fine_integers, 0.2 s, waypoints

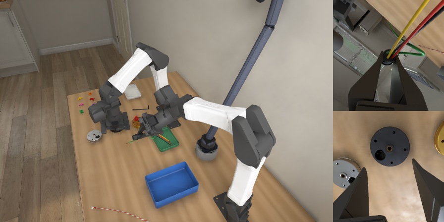R 347 -299 58, 2 -21 -98, -99 13 -5, 75. L 277 -70 167, 81 -21 -55, -11 87 -49, 19. Camera 420 505 791, -30 -70 -65, -92 40 0
34688,-29940,5803,19755,-22728,2596,7500,27694,-6988,16689,-4029,21603,-4995,1853

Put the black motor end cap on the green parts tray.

34606,-29961,5364,19676,-22607,2473,7500,27706,-7010,16678,-4003,21601,-4995,853
